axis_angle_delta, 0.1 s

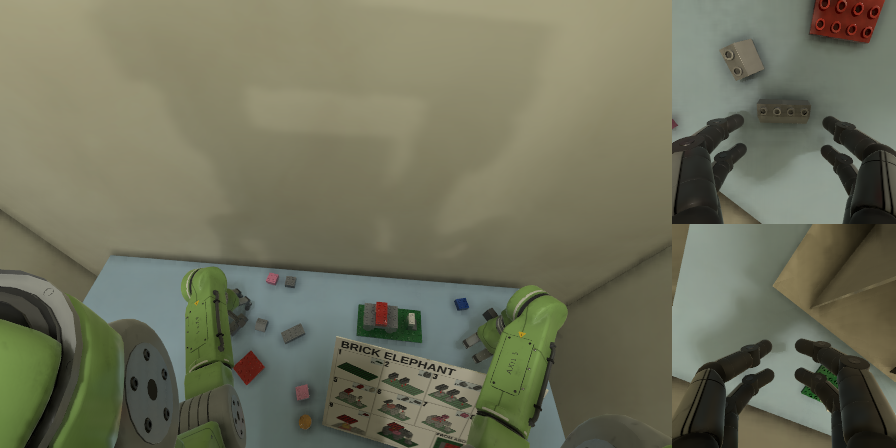R 357 -313 130, 0 0 -100, -56 83 0, 24, tips 18 -20 146, 18 20 146, -18 20 146, -18 -19 146. L 341 371 43, 4 8 -100, -88 47 1, 85, tips 18 49 147, 18 -51 147, -18 -51 147, -18 52 147. Base. Camera 103 13 929, 57 10 -81, 17 -99 0

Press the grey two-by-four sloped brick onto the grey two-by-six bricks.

right position: 0.0 0.0 0.0; gripper: 2.4; thumb: 0.0 0.0 0.0; index: 0.0 0.0 0.0; middle: 0.0 0.0 0.0; ring: 0.0 0.1 0.0
left position: 0.0 0.0 -1.6; rotation: 0.65 -0.74 0.19 0.1; gripper: 6.8; thumb: 0.0 -0.6 0.0; index: 0.0 1.2 0.0; middle: 0.0 1.2 0.0; ring: 0.0 -1.1 0.0
base: 0.0 0.0 0.0
